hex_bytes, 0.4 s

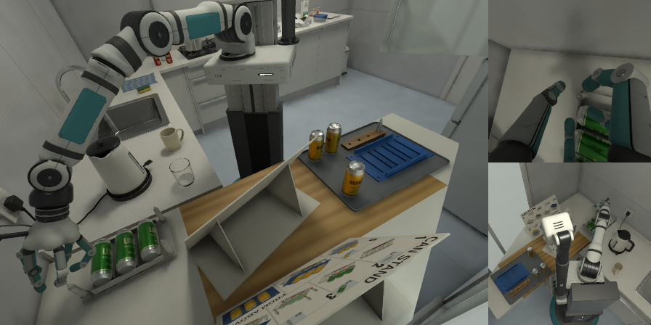R -524 492 204, -21 80 -56, 28 60 75, 49, tips 0 -25 155, 40 -13 132, 21 30 130, -21 29 129, -40 -13 132. Camera 637, -9 67 74, 99 13 0

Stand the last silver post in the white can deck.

80080080080080080000080066E78A9B177876A8DD9317FE722939806628770757
